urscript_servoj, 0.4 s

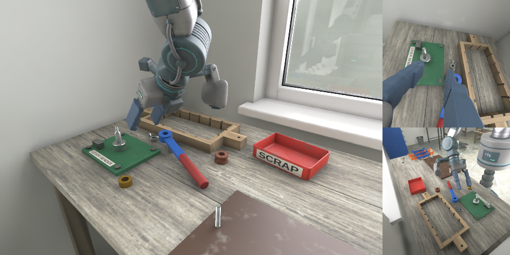R joints 11 55 94 74 40 49, 698 29 109, 36 56 -74, 84 -54 0, 48. Torso joints 244. Camera 226 -277 333, 84 36 -42, 38 -92 -3
servoj([0.1890, 0.9530, 1.6325, 1.2904, 0.7005, 0.8524])
rq_move(119)
set_torso([0.244])

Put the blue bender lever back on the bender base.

servoj([0.3222, 1.0096, 1.6072, 1.3817, 0.7560, 0.7537])
